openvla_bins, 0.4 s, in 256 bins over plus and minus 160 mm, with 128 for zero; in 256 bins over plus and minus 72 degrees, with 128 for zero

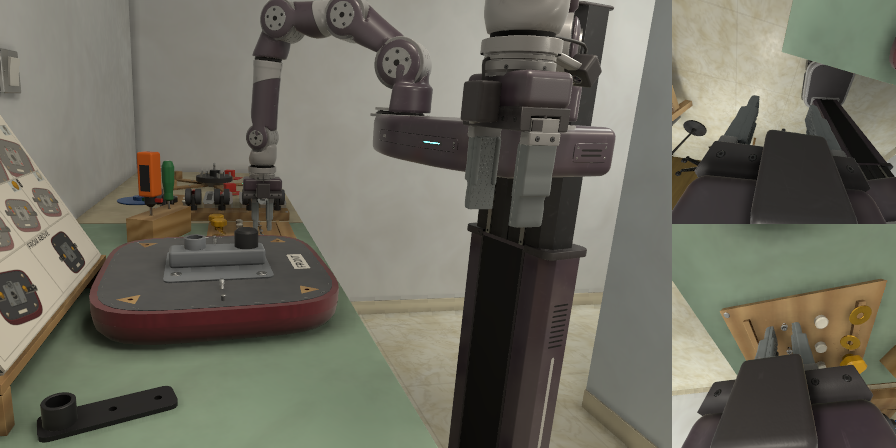R -190 3 1286, -4 97 23, -98 1 -21, 23. L 161 -19 487, -5 97 23, -27 -24 93, 68. Base. Camera 1156, 4 -97 -23

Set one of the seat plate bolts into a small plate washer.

127 141 131 128 128 128 64 128 128 128 128 128 128 184 128 128 128
